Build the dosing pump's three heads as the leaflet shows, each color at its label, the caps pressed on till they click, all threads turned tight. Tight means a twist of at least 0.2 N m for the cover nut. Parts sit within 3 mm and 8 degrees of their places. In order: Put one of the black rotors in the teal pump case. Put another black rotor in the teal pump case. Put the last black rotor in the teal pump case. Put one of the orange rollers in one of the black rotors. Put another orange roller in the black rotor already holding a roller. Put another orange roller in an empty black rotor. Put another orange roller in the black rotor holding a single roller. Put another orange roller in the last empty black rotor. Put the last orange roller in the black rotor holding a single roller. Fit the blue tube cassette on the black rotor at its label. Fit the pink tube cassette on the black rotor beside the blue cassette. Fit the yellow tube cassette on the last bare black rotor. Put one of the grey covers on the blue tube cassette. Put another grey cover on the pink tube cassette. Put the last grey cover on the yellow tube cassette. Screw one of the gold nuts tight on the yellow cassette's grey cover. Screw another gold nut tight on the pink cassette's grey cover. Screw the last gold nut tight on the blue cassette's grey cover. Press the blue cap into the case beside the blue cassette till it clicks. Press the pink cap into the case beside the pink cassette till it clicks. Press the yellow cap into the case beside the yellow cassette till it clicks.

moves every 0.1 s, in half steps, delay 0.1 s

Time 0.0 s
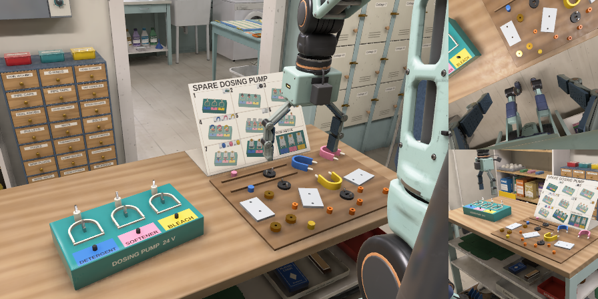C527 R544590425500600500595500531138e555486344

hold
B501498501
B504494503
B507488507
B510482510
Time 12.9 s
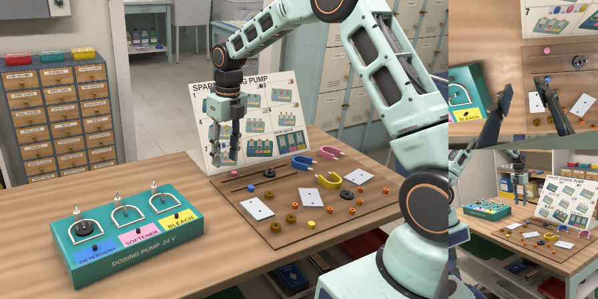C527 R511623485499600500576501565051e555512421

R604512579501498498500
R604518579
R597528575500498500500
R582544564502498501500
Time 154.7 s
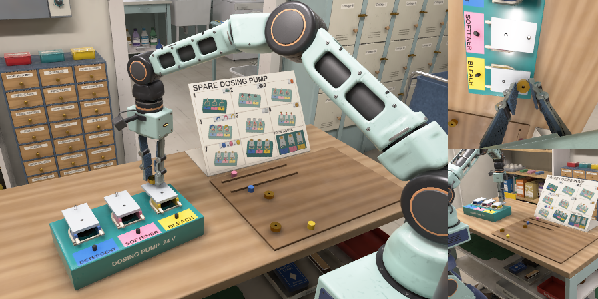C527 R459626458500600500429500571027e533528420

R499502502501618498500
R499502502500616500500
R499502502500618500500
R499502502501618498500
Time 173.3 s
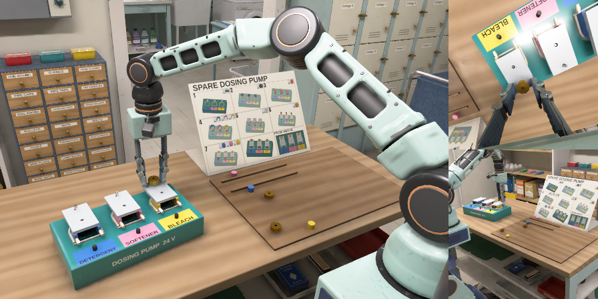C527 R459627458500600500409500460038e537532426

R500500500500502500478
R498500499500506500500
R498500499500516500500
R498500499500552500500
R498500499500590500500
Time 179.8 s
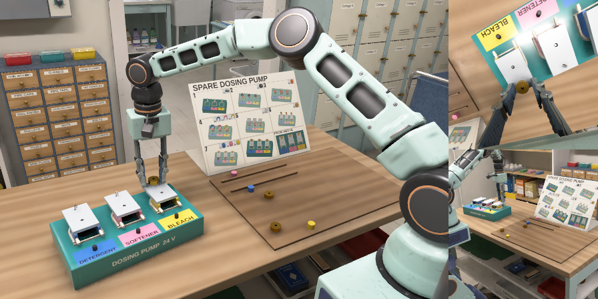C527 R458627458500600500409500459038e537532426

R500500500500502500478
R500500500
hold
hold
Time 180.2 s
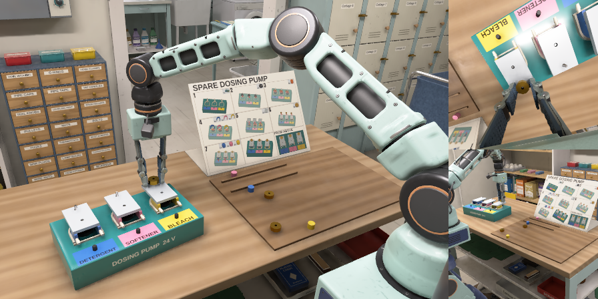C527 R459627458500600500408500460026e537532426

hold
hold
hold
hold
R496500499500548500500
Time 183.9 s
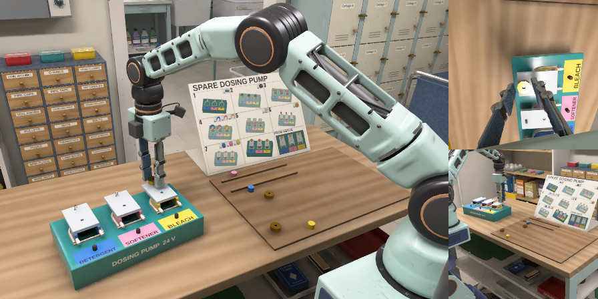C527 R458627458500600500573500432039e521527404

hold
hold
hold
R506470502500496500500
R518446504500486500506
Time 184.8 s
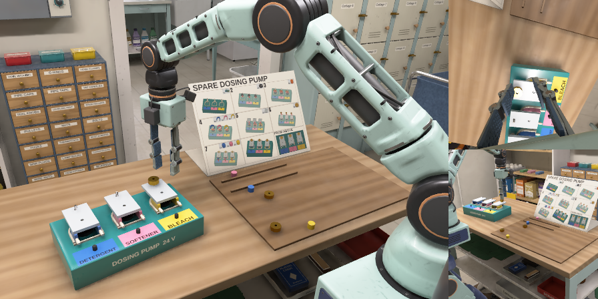C527 R474618462500600501591501459045e534513405

R626528528498412499500
R626528528498408499500
R628530528500406500500
R626530528500406500500
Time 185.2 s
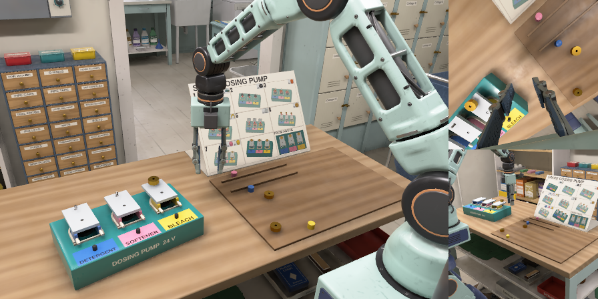C527 R501624468499600500597501524045e551506411

R624532527501408498500
R620536526501412498500
R608542524500418500500
R587548519500428500500
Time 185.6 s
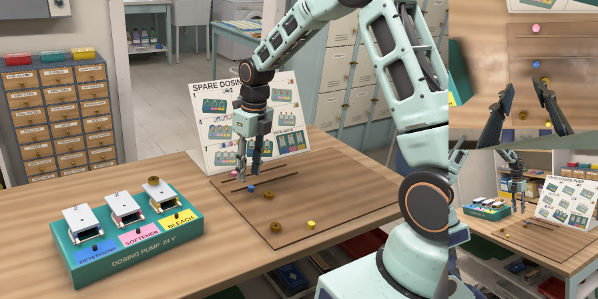C527 R528632474500600500560500580045e566505418

R553548512501448498500
R525540506501468498500
R510524501
R504506499500496500500
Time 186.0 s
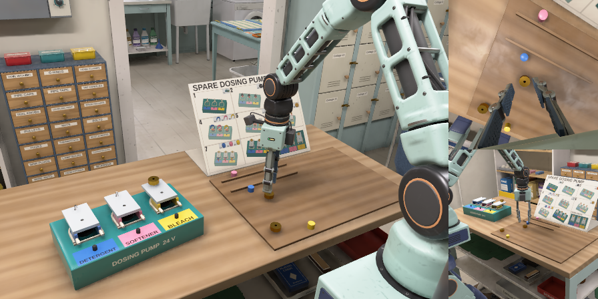C527 R538641476500600500530500595045e570508423

R500500500
hold
hold
hold
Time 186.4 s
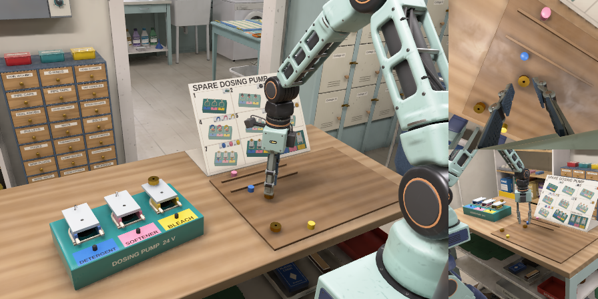C527 R539641476500600500529500596045e570508423

R497516503
R496532505
R499534504
R500526500
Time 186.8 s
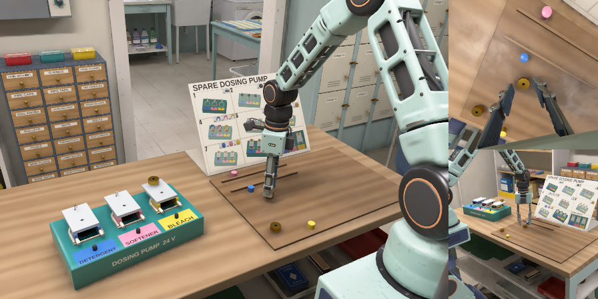C527 R538646477500600500529500596045e568511426

R500514500
hold
hold
R500498500500502500471
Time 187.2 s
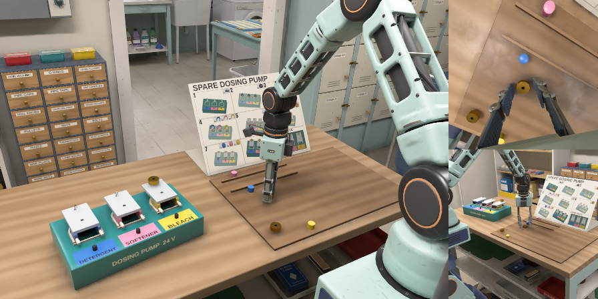C527 R538648477500600500529500596045e568512427

hold
hold
hold
hold
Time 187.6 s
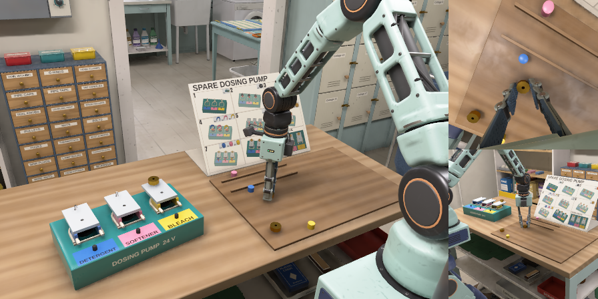C527 R538648477500600500530500595026e568512427

hold
hold
hold
R498472499500496500500
R492440497500490500500
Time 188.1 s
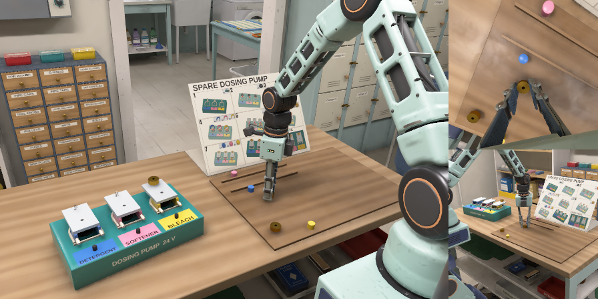C527 R538648477500600500530500596026e568511426

R467416487500472500500
R436412476500448500500
R408428467501432498500
R389450460500422500500
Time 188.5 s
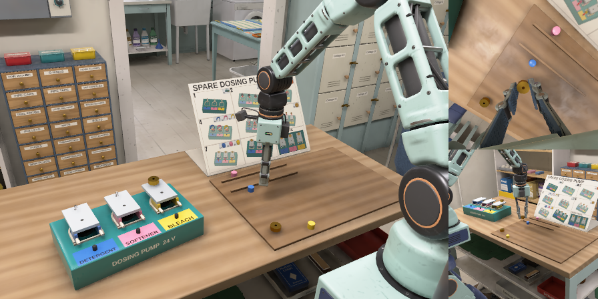C527 R528630473500600500502500600026e568504417

R381466458498416499500
R377470456500410500500
R376472456499406502500
R378474455499404502500
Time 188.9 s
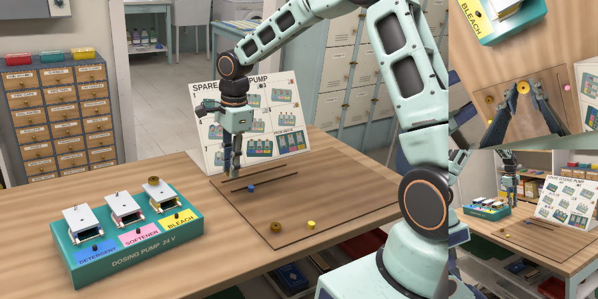C527 R502622464501600500440500580026e561507418

R379474457499402502500
R377474456499400502500
R379474457501404503500
R377474456501408503500
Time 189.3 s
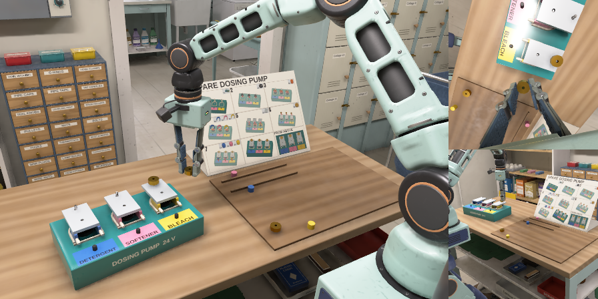C527 R476616454501600499402501519026e549516421

R376478454501410503500
R379488457499414502500
R395510462499422502500
R415532469501430503500
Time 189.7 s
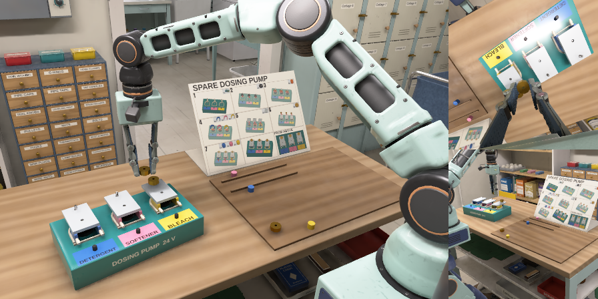C527 R450613444501600499411500454026e531531420

R449542483501448503500
R479540495501468503500
R496524501501486503500
hold
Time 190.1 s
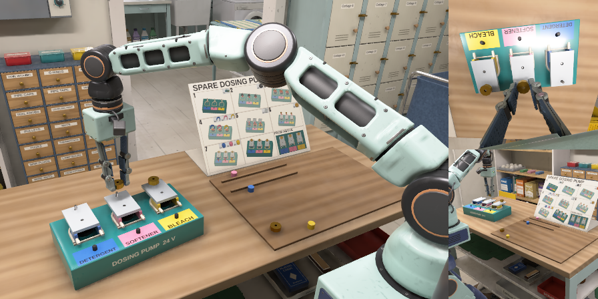C527 R440621441500600500432500427026e525538419

hold
R492508510
R486516516
R490518511
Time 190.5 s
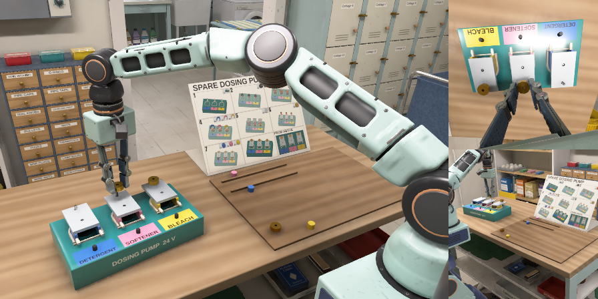C527 R439622442500600500432500427026e523541419

R497512503
R499510502
R499512502
R500510500
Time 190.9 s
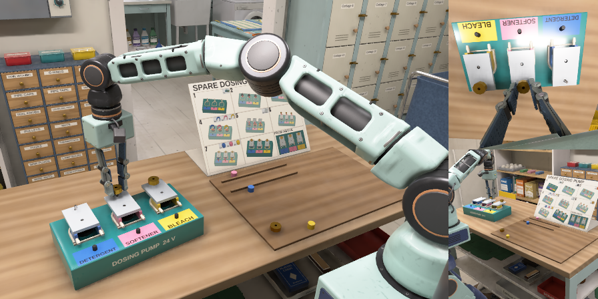C527 R439625443500600500432500427026e522543419

R498506499
hold
hold
R497504501500548500500
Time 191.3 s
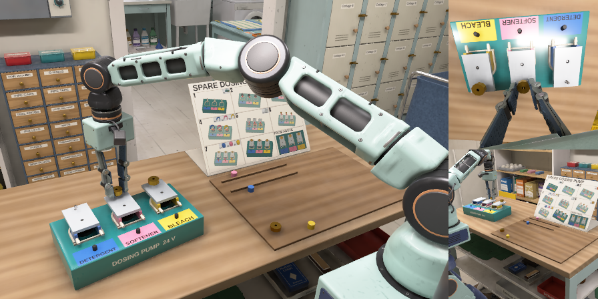C527 R439626443500600500432500427026e522543419

R498504499500598500500
R498504499500616500500
R497504501500620500500
R497504501500620500500
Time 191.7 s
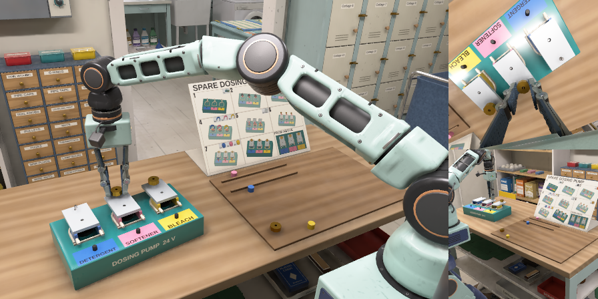C527 R438626443500600500400500498026e521541416

R497504501500618500500
R496504501500618500500e492500493
R496504501500620500500
R497504501500620500500
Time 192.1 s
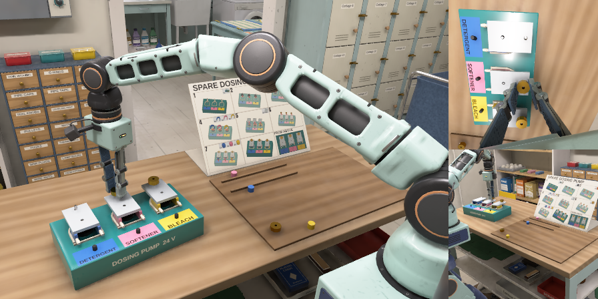C527 R438626443500600500435500576026e520540414

R497504501500620500500
R497504501498618499500
R497504503498620499500
R497504503500620500500
